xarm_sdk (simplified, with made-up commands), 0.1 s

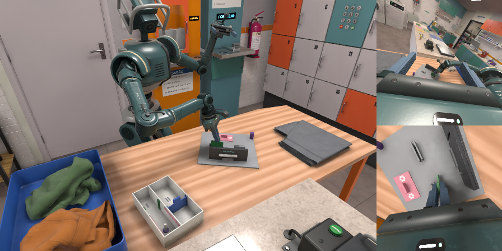R 473 -198 917, 31 -1 -95, -4 -100 0, 6. L 412 237 1337, 41 -91 -7, -89 -41 21, 110. Base. Camera 634 -1119 1536, -28 82 -50, 95 31 -2
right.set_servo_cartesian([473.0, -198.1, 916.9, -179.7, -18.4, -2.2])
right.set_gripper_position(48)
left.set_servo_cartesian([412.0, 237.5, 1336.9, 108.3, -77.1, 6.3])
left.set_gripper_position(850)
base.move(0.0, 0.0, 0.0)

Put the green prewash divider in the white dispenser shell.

right.set_servo_cartesian([472.4, -198.8, 931.9, -179.7, -18.3, -2.2])
right.set_gripper_position(1)
base.move(-0.1, 0.2, 0.0)
